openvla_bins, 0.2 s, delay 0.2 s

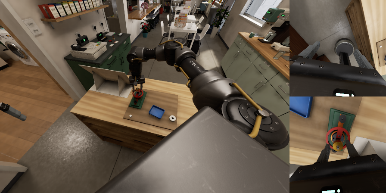R -58 -61 789, 0 65 76, -98 14 -12, 50. L -542 110 366, 0 65 76, 82 -43 37, 110. Head -35 49. Camera 710, 0 -65 -76

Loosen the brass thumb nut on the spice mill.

128 128 128 128 128 128 23 128 128 128 128 128 128 255 128 128
